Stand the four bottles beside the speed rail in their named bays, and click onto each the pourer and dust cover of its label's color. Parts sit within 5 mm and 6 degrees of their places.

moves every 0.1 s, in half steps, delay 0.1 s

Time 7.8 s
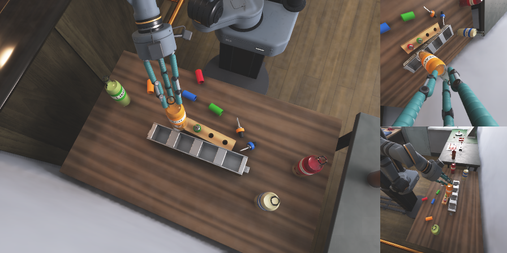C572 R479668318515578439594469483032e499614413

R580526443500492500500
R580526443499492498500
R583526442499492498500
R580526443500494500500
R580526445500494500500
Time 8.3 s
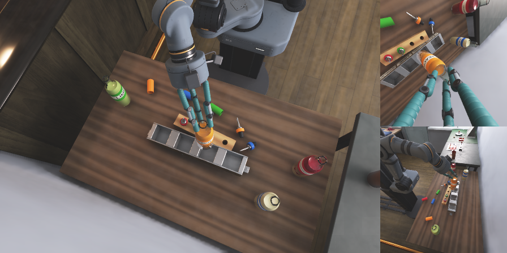C572 R501675302519578441594469489032e502614403

R574524450498494499500
R564522455498494499500
R554516462500494500500
R540512471500496500500
R527508479498498499500
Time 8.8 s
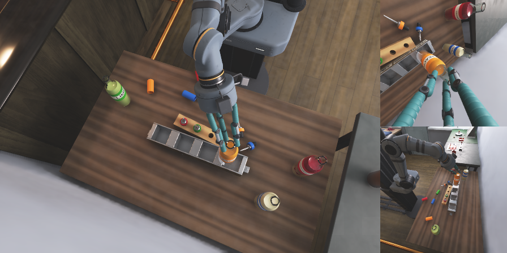C572 R518681291522578442595469494032e507614392

R516504488498498499500
hold
hold
hold
hold
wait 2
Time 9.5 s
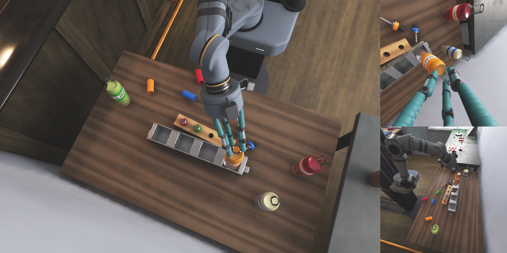C572 R520682289523578442595469495032e507615391

hold
R504500501
R508506502
R508514502
R506520502
R501526502
R499534502502500501500
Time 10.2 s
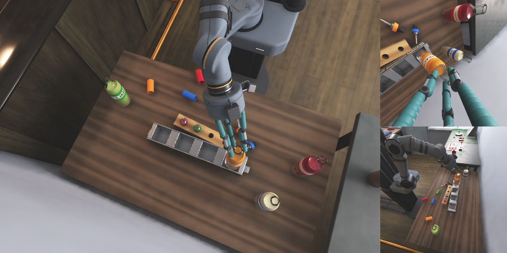C572 R521686289522578442595469495032e508615390

R500542500
R500544500
R499538502
R499530502
R501518502
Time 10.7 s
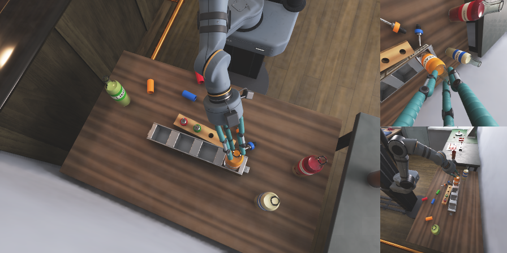C572 R521697289522578442595469495032e507616387

R499512502500500500524
hold
hold
R502502501
hold
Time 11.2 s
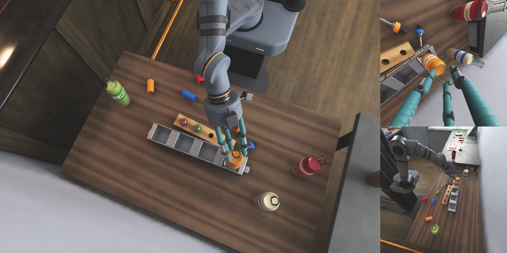C572 R521699289522578442595469495057e506616386

hold
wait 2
R499494504
R497488510
R495478515
R496472520500498500500
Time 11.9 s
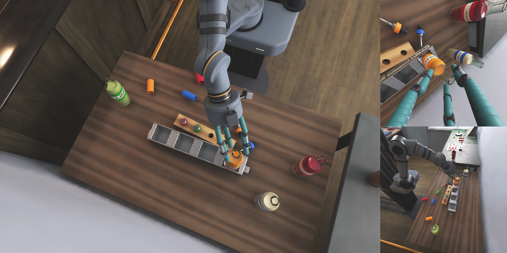C572 R521696291522578442595469495057e506615389

R508468521500496500500
R523468520502492501500
R548474513502486501500
R568480502502482501500
R590490492500478500500
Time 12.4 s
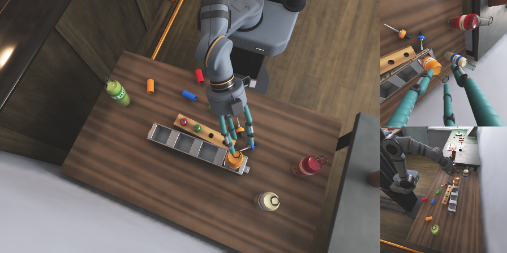C572 R528689295527579444595469502057e509614393

R605498484501474498500
R614502483501472498500
R612500482500472500500
R610500484498474499500
R603500484497476497500
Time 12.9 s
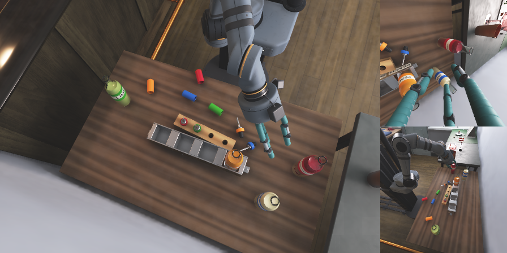C572 R559688291540579454591470527057e517616381

R586500485499478498500
R566500489499482498500
R546500493499488498500
R528500496499494498500
R513498498498498499500
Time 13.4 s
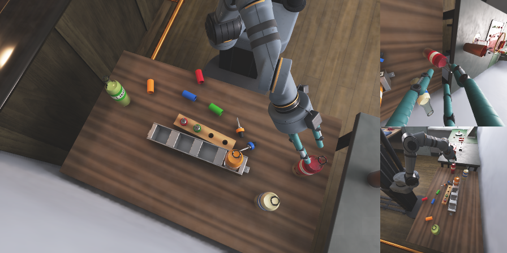C572 R575689288547578459586468539057e523618373

hold
R500500500
hold
hold
R503506497
R509514492
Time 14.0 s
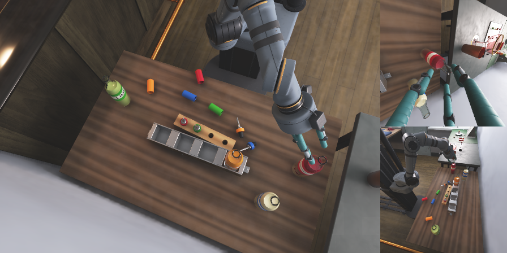C572 R576689288547578459586469540057e523618373

R517526486
R520532483
R522534484
R520532483
R516524488
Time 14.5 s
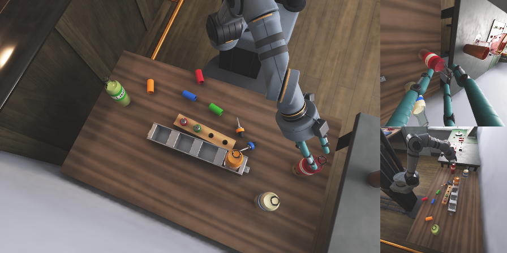C572 R581696284547578459586469540057e527621367

R509514492500498500460
R505506497500498500460
R501504498498500499460
R500502500498500499460
R500500500500500500460
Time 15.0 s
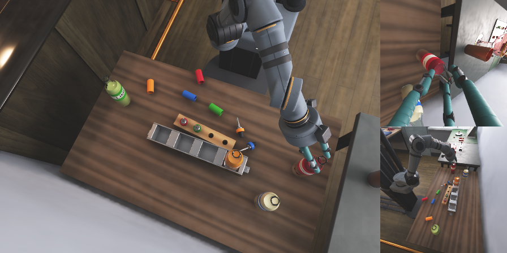C572 R583699283548578459586469541042e528622365

R500498500500500500463
R501500498
hold
hold
R498494499
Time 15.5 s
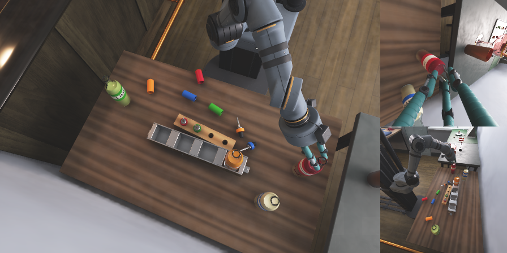C572 R583699283548578459586469541032e528622365

R498488501
R490478505500502500500
R479472513501504498500
R462464522499506498500
R447460530498510499500
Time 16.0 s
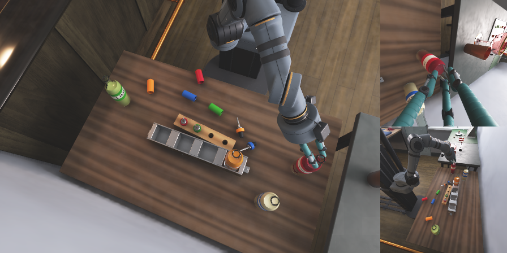C572 R578695285547578458587468538032e525620370

R433458540500512500500
R422462549502512501500
R413466553500514500500
R408466555500516500500
R406468555500516500500
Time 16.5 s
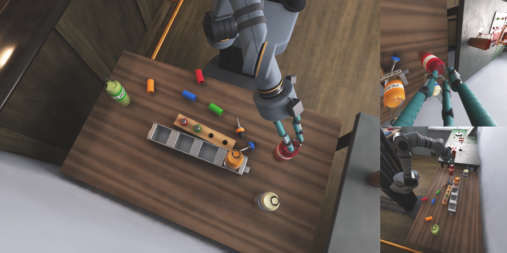C572 R557685298541578453591469527032e515614389

R404468554502516501500
R403472550500514500500
R399476544500516500500
R398482531500516500500
R396486518500516500500
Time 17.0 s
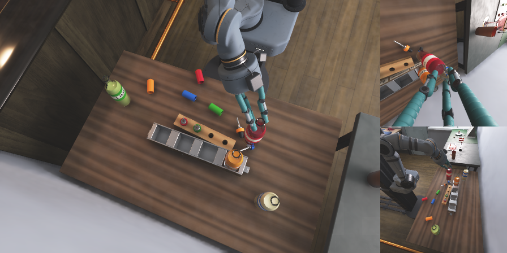C572 R531679310533579448594469513032e507613407

R396492499498516499500
R398500483498516499500
R407506469498516499500
R422508461498514501500
R439508460498512501500
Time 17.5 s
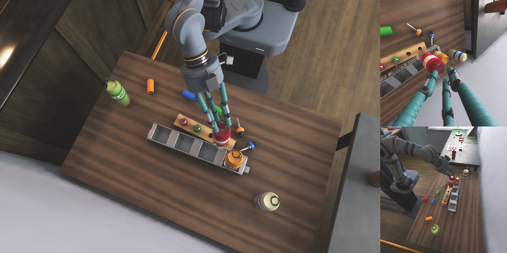C572 R506680305526578443595468501032e502614403

R456508466498510499500
R472506475
R484502483498504501500
R494500492
hold
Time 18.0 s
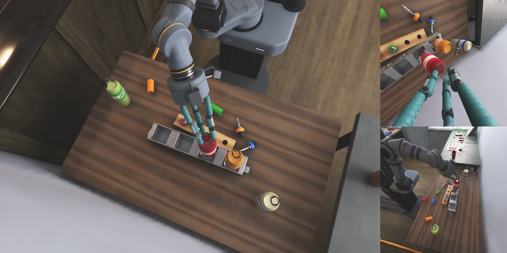C572 R499682298523578441595469496032e499615397

hold
hold
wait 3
R499502502500500500500
R499506502502500501500
R502514501
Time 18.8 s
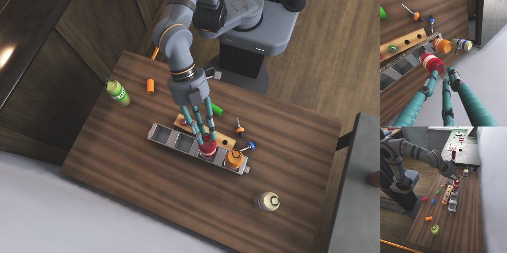C572 R499683298523578442595469496032e499615397

R502520501
R501530502
R499536504
R499542502
R499542502
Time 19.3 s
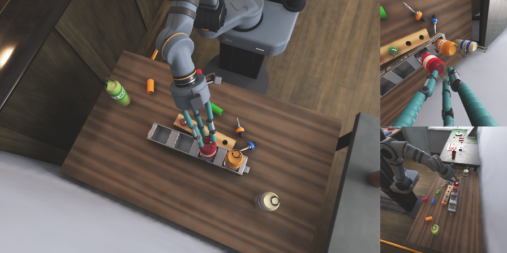C572 R499692298523578442595469496032e498615395

R499534502
R501524502
R501516502
R499512502502500501524
hold
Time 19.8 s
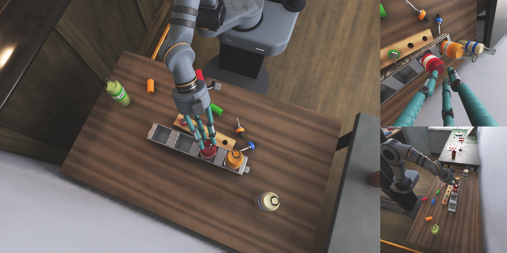C572 R499698298523578442595469496033e497616393

hold
hold
hold
hold
hold
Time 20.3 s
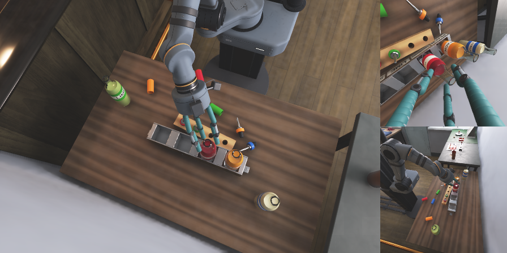C572 R499699298522579442595469495056e497616393

hold
R499494504
R497488510
R495476517
R498468520
R511462518500498500500
R529460513500496500500
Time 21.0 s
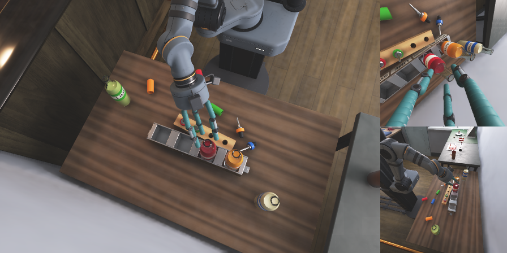C572 R498693302522579442595470495056e499615399

R554460502500494500500e514496517
R574464491501492498500
R589470477501490498500
R599478464500490500500
R594488452500490500500
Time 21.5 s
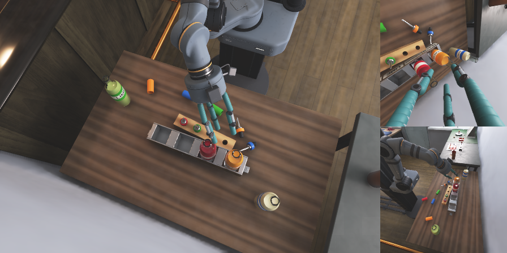C572 R516684300527578444595469502056e505614398

R583494440498488499500
R567502426499488498500
R552512413498490499500
R540520404498490499500
R532522401498490499500
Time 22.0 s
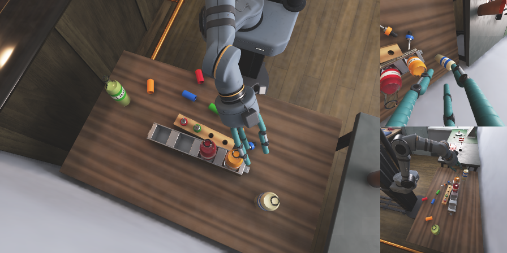C572 R535684281532579447594469511056e511618375

R523520411496492499500
R518516428496494499500
R511508451496496499500
R507506471
R502502486
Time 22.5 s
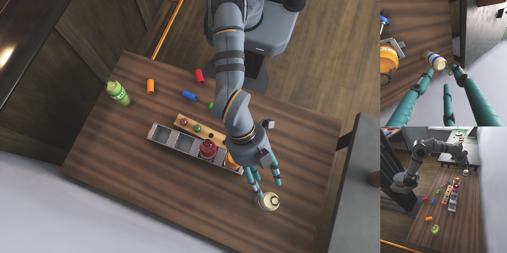C572 R541689262536578449593469518056e513626358

R499500496498500499500
R498500499
hold
hold
R504506495
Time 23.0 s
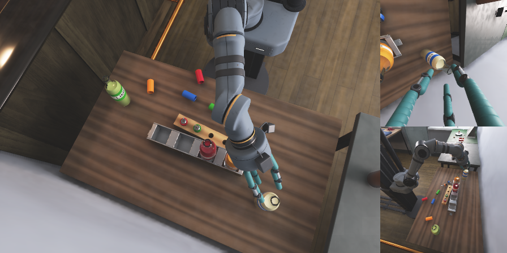C572 R541689261536578448593468518056e513626358

R507514490
R514524483
R517532480
R517534478
R515530479
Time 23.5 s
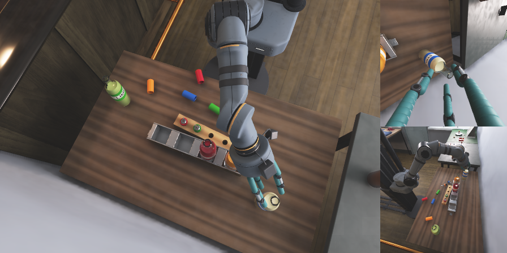C572 R545695257536578449593468518056e515629353

R511524485
R507516490500500500460
R504506495500500500460
R501502498500500500460
R500502500500500500460
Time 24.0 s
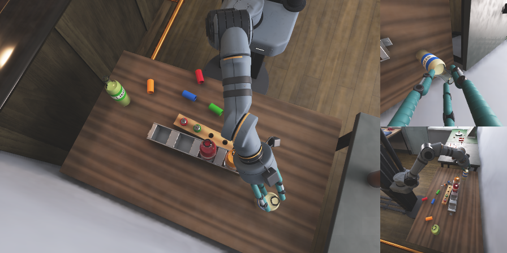C572 R547699254536578449593468518041e516632350

R500500500500500500460
hold
hold
hold
R500496500
R498490501
